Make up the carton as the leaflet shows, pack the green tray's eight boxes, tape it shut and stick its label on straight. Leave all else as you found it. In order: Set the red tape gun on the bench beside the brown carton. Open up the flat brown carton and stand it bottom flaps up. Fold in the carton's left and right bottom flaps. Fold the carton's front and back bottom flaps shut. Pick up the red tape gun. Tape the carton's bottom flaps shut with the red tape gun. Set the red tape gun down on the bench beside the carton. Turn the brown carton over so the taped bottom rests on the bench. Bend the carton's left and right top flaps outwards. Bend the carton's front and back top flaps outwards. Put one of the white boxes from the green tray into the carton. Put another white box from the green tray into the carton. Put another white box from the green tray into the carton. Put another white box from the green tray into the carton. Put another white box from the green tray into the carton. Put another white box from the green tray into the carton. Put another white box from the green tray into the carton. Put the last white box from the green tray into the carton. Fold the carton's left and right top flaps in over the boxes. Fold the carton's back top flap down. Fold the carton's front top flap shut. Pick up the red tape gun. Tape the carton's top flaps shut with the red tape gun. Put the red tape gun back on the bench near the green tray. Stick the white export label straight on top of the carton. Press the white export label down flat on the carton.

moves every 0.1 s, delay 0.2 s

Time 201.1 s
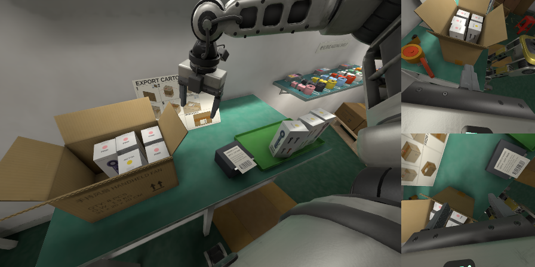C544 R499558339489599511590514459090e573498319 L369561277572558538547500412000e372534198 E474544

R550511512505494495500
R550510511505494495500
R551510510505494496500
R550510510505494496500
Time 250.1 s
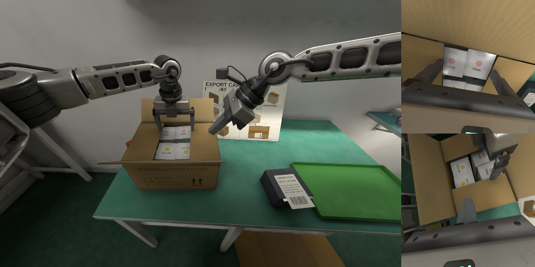C542 R505563325443582503508502600000e596502287 L475581349500600500600500500110e419526305 E500542

R474481467498505493500
R472483467498506493500
R471485467499506493500
R469489468499506492500
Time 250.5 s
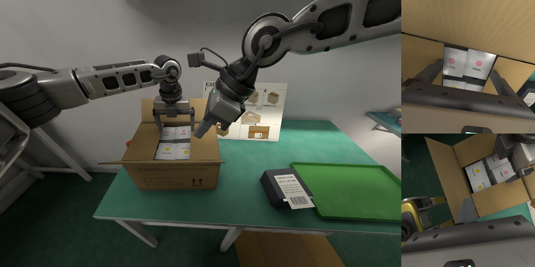C542 R494553311454589504517504599000e586486283 L475581349500600500600500500110e419526305 E500542

R469495469499507492500
R470506472499509491500e446475484
R474518476499510490500e444482485
R485527486500506494500e459494494
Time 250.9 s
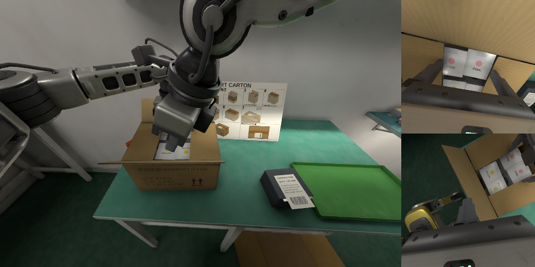C542 R481550296466594508528502596000e567472278 L475581349500600500600500500110e419526305 E500542

R496530497e478503503
R501527507500500502500e490507508
R502520515500500503500e497508510
R502508524501500505500
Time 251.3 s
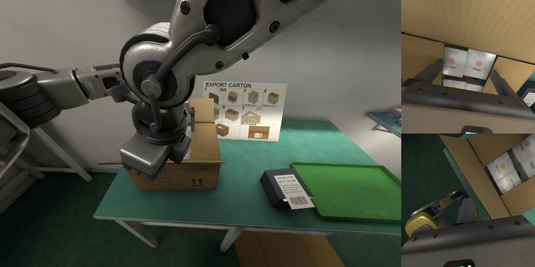C542 R475562292474596510535500594000e549468275 L475581349500600500600500500110e419526305 E500542

R503497531503500506500
R504494534503500507500
R504496535503500508500
R505503534503500508500
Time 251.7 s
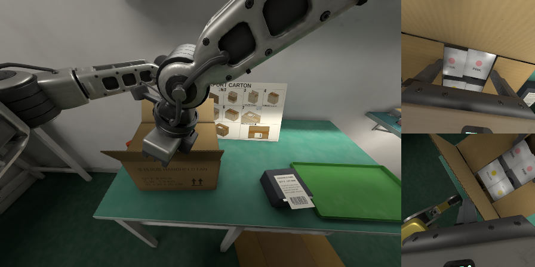C542 R476564303467594512535500594000e551472280 L475581349500600500600500500110e419526305 E500542

R504509532502500507500
R503518528501500504500
R502525523
R501529515
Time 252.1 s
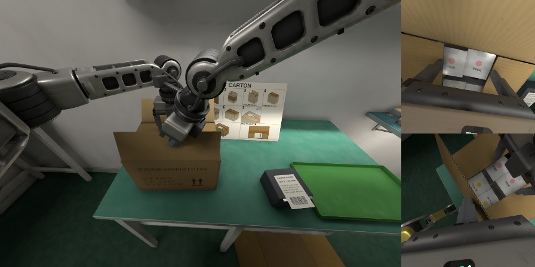C542 R477565317456589515534501594000e559478286 L475581349500600500600500500110e419526305 E500542

R501530508
R501524503
R501516499
R501510497
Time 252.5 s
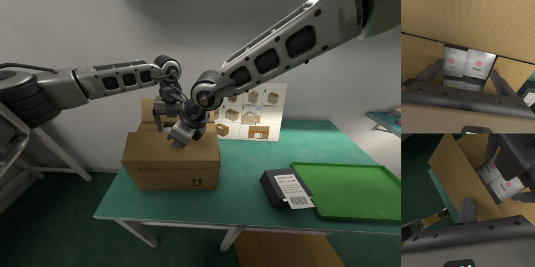C542 R478575323455588517535500594000e557484292 L475581349500600500600500500110e419526305 E500542

hold
hold
hold
L500481503
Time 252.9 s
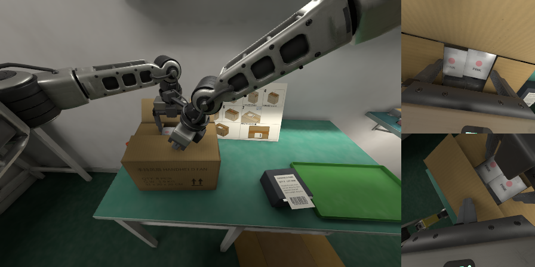C542 R478577324455588517535499594000e556485293 L475581349500600500600500500110e419526305 E500542

L500460506
L500451506
L498453506501501500460
L487461509504505496460
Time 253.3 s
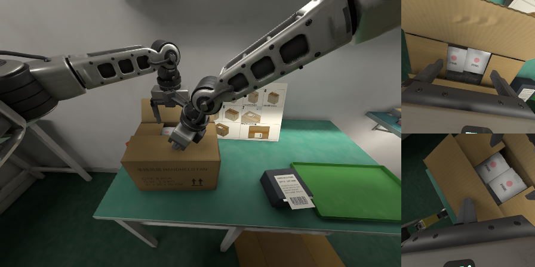C542 R478577324456588517535499594000e556485292 L475570351500600500600500500110e420522304 E500542

L476470511508509492460
L466482512510511491460
R501505496 L463492512510511491460
L462499512510511491469
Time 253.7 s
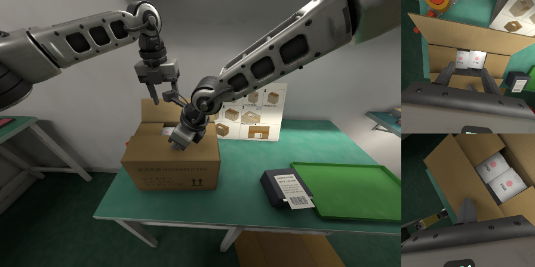C542 R478577324456588517535499594000e556485292 L468554355509599508599492490045e416515302 E500542

L462504512510512492500
L464507512511512492500
L467509513511512492500
L469512513511512493500
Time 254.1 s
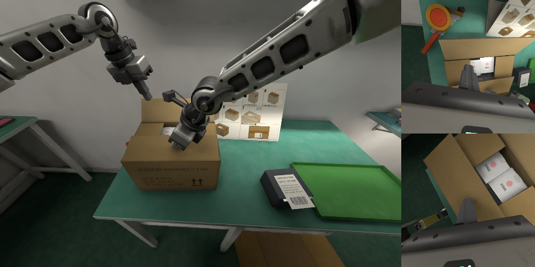C542 R478577324456588517535499594000e556485292 L451554360524595520594482471000e399519294 E500542

L471513512511512493500
L474514512511511493500
R501501495 L477515512511511493500
R501483488 L481515512512512493500
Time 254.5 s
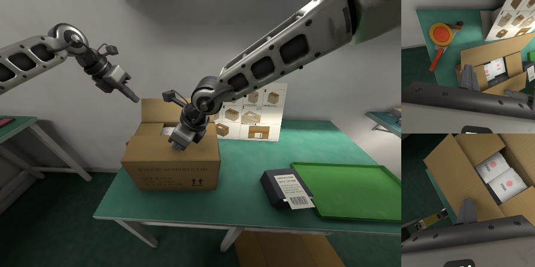C542 R478577324456588517535499594000e556485292 L438559366539587530585478451000e389527286 E500542

R498464482499501498534 L483514511512512493500
R483466486497505495500 L486514510512511493500
R466478494495508492500 L488514510512511493500
R455491499494511490500 L491515511513510493500
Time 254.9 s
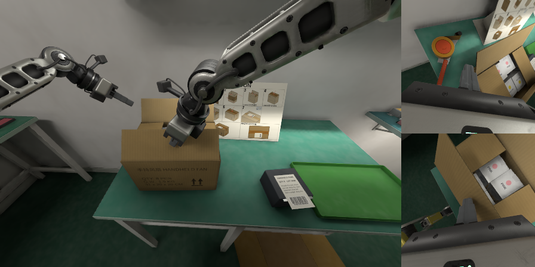C542 R477567319458589517536499593000e557481289 L429566371554576536572480434000e385534282 E500542

R452499501494512489500 L495513511513510493500
R456507503495511489500 L498511509513510493500
R464515506496509491500e455533507 L501510508513510492500
R480525510498505496500e478537516 L504510507513509492500
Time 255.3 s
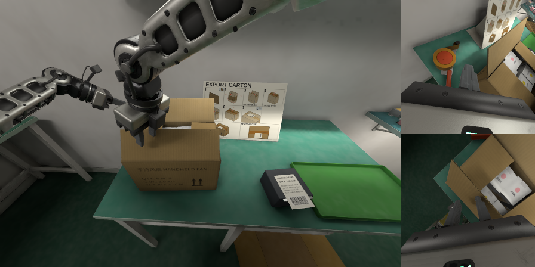C542 R457564319475596514551501586034e536482287 L426572376568562539558487420000e386541282 E500542

R494532513e495533518 L508508507512508492500
R500530510e502527516 L511505506511508491500
R501525504500500500500e503521512 L512502504509507491500
R501518501e503515508 L509501503506505494500
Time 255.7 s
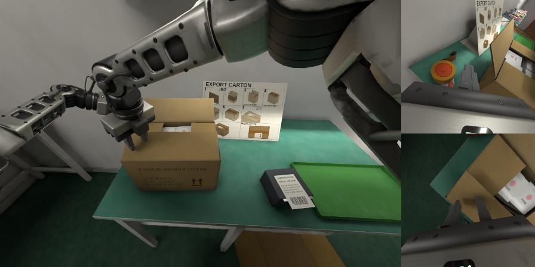C542 R450574323482598513557500582034e524496292 L428575379580544540546496411000e391548285 E500542

R501511500e503511506 L505501502504503497500
R501506499e504508505
Re503506504
hold
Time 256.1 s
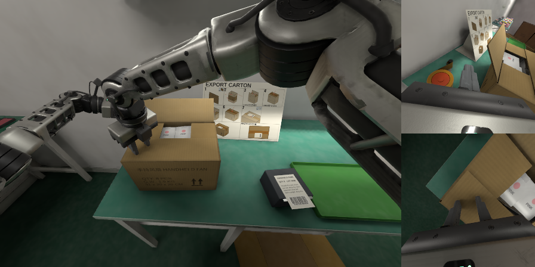C542 R450580324482598513557499582034e525503296 L432576380586534537540500408000e397551289 E500542

hold
L516500499500499500500
L532500498
L533495494499500502500
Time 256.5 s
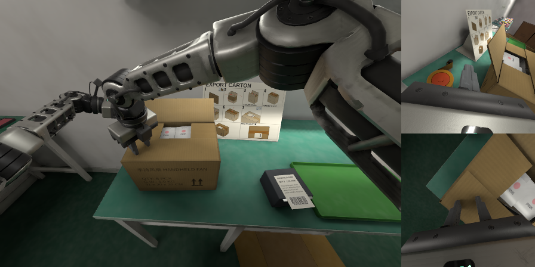C542 R450580324482598513557500582034e525504297 L432576380586534538540500408000e397551289 E500542

R501505499 L525488489498502505500
L513480483497505507500e486482494
L505474478496507509500
L501475474496509511500
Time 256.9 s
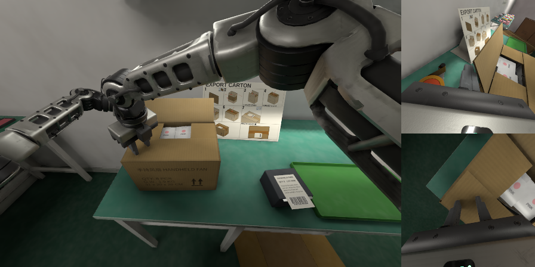C542 R450580324482598513557500582034e525504297 L445572376585539535538500408000e393552285 E500542

L501480471496511512500
L501490468496512512500
L501500467497513512500
L500513468497511512500
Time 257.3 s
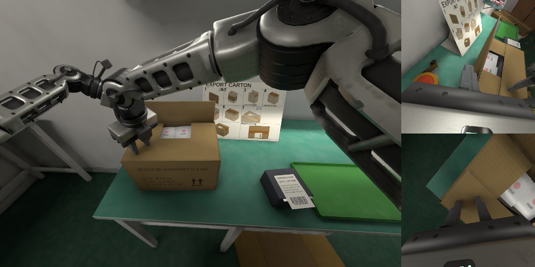C542 R450579324482598513557500582034e525504297 L446563364581555521525500403000e387542283 E500542

L500525471497508512500
L499536482498507511500
R500504499500500501500 L498541494498507510500
R499498501504500506500 L499530500499504506500
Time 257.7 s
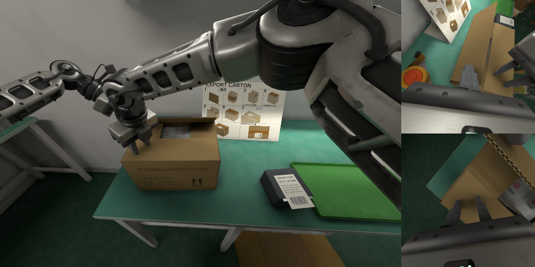C542 R450580325482597513557500582034e525504297 L446568352572569507510500400000e384540280 E500542

R498491502508499512540 L499515502500501503500
R498491507510499515540
R500497513509499515527
R501500515509499515500
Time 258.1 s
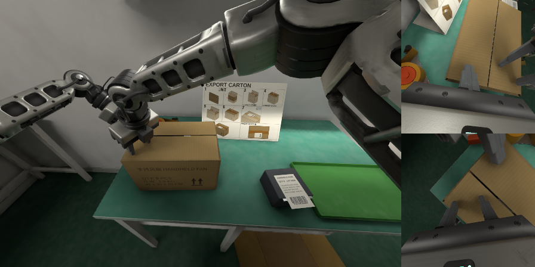C542 R449577325471593521557499582065e529500297 L446577350567574503504500400000e385542281 E500542

R502500514510500514500e513490499
R502500513509499514500e512494500
R503499514509499513500e514501504
R504499516509499513500e524516513
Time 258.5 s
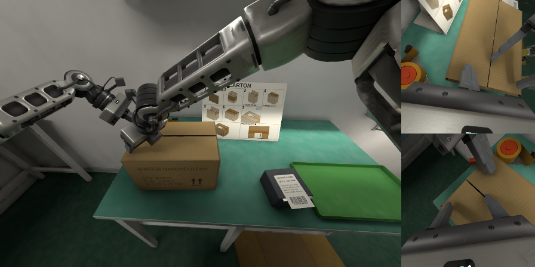C542 R449577329452581533557500582076e535495297 L446577351567574503505500400000e385542281 E500542

R504499517509500513500
R504499519510500513500
R503498520511500514500
R501505509507499510500
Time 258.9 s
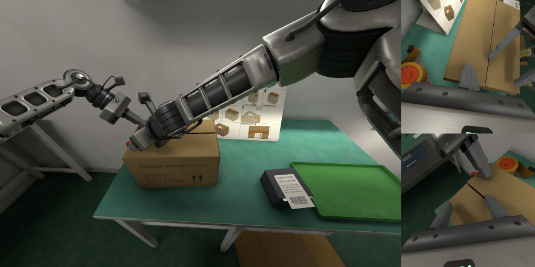C542 R450576333437565542556500583076e544501301 L446577351567574504505501400000e385542281 E500542

R502515504503500504500
R502517501
R502514500
R502511500
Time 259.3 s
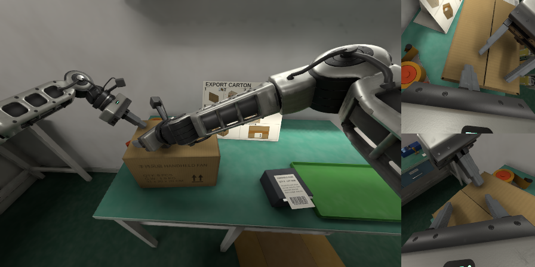C542 R450578337429553547555500583076e554518306 L446578350566575503505500400000e385542281 E500542

Re502510501
hold
hold
R502511499
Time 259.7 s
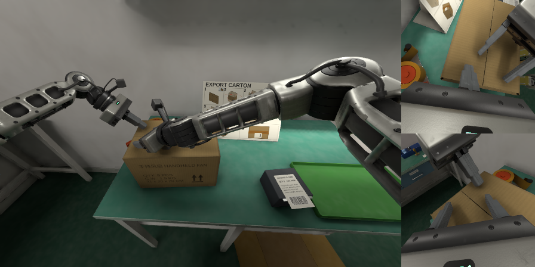C542 R450578337429552548556500583076e556522307 L446578351566575503505500400000e385542281 E500542

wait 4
L499501502
hold
hold
hold
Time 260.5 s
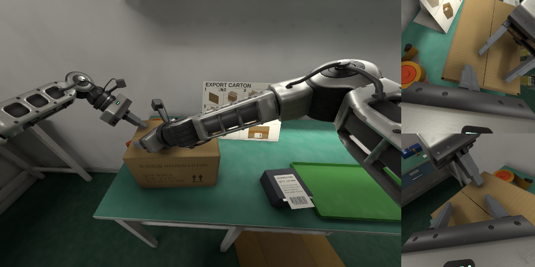C542 R450578337429551548556500583076e556523307 L446578351566575503505500400000e385542281 E500542

Re501508500
Re505520501 Le500500500
Re507526500 Le500497500
Re506530499
Re505530498
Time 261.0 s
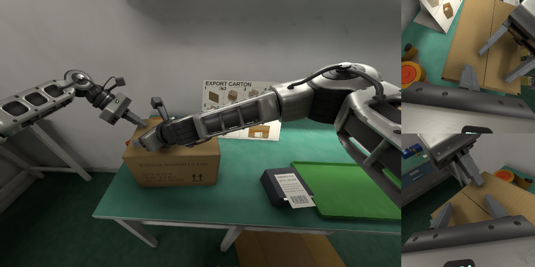C542 R450577337429552548556500583076e557526307 L446577351566575503505500400000e386542281 E500542

Re505525497
hold
hold
hold
